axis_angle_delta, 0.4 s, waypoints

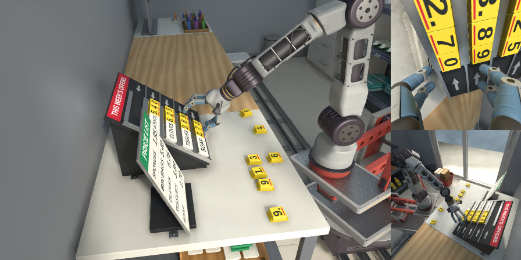R 789 -265 70, 50 -51 -70, 59 -40 71, 89, tips 18 -53 146, 18 53 147, -18 53 147, -18 -53 147. Base. Camera 1222 575 629, -38 -75 -55, -88 47 -4

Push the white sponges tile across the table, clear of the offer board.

position: -0.1 0.0 -0.2; gripper: 9.0; thumb: 0.0 0.0 0.0; index: 0.0 0.0 0.0; middle: 0.0 0.0 0.0; ring: 0.0 0.0 0.0
base: 0.0 0.0 0.0
